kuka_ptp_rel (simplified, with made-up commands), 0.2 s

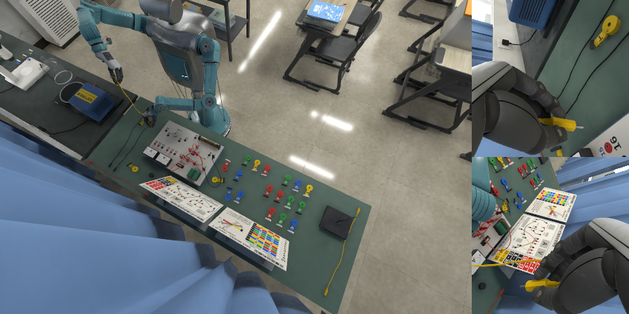R joints 136 23 -103 81 123 -56 -35, 517 -21 551, 45 -5 -89, 10 100 0, 5, tips 15 35 124, 24 55 125, 6 54 125. L joints 51 21 -54 96 45 -63 -33, 537 27 179, 45 8 -89, -18 98 0, 4, tips 15 -39 124, 24 -60 126, 7 -55 124. Torso joints 378. Base. Camera 897 909 1378, -32 -22 -92, -47 88 -5

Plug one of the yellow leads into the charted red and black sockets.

R: PTP_REL {A1 -0.93, A2 3.02, A3 -4.16, A4 8.44, A5 -4.44, A6 6.72, A7 4.88}
R: GRIP(0.0)
L: PTP_REL {A1 0.01, A2 4.33, A3 2.19, A4 7.90, A5 0.56, A6 -4.48, A7 4.07}
L: GRIP(0.0)
SET_torso({t1 1.7})
